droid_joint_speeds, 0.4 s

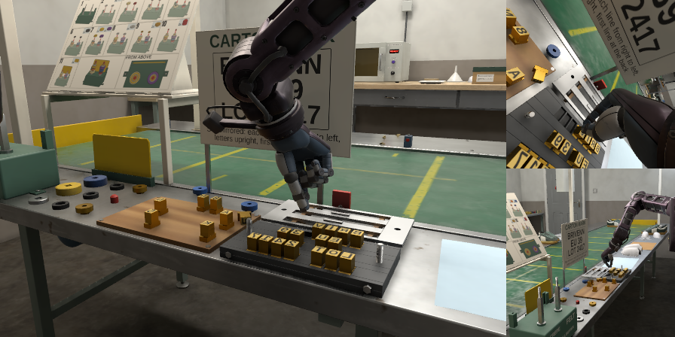R joints 104 37 -135 122 -134 69 -85, 452 -168 56, -13 -27 -95, 99 -3 -12, 0, tips 12 33 104, 14 42 105, 5 37 59, -8 34 53, -18 33 48. Torso joints 616. Base. Camera -54 -371 242, 84 48 -24, 49 -87 -1

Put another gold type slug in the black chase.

[-0.02, -0.03, 0.12, 0.03, -0.03, -0.06, 0.08, 0.79, -0.001, -0.045, 0.002, -0.005, 0.049, 0.003, 0.000, 0.000, 0.006, 0.000, 0.000, 0.004, -0.001, 0.000, 0.003, 0.000, 0.000, 0.000, 0.000]
